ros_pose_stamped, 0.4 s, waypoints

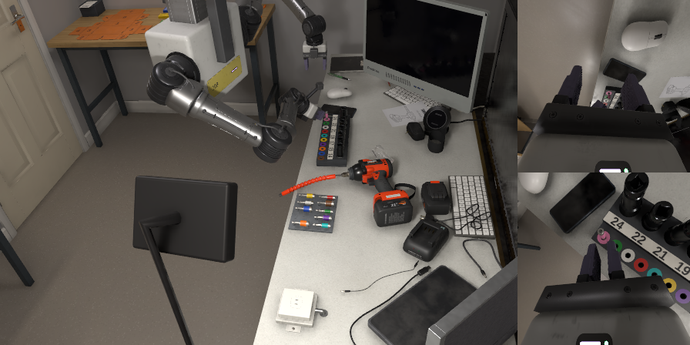R 297 289 68, 33 66 -67, 89 -45 0, 15. L 199 489 170, 0 0 -100, 95 32 0, 64. Base. Camera 993 -1182 1091, -45 64 -62, 86 49 -12
right_pose: {position: {x: 0.2967, y: 0.2894, z: 0.0684}, orientation: {x: -0.779, y: -0.480, z: -0.343, w: 0.211}}
right_gripper: {position: 0.0145}
left_pose: {position: {x: 0.1992, y: 0.4888, z: 0.1695}, orientation: {x: 0.585, y: 0.811, z: -0.001, w: 0.000}}
left_gripper: {position: 0.0637}
base: {forward: 0.0000, left: 0.0000, turn_left: 0.000}

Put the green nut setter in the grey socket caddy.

right_pose: {position: {x: 0.3163, y: 0.2467, z: 0.0889}, orientation: {x: -0.819, y: -0.459, z: -0.286, w: 0.193}}
left_pose: {position: {x: 0.1992, y: 0.4891, z: 0.1698}, orientation: {x: 0.585, y: 0.811, z: 0.000, w: 0.000}}
base: {forward: 0.0000, left: 0.0002, turn_left: 0.000}
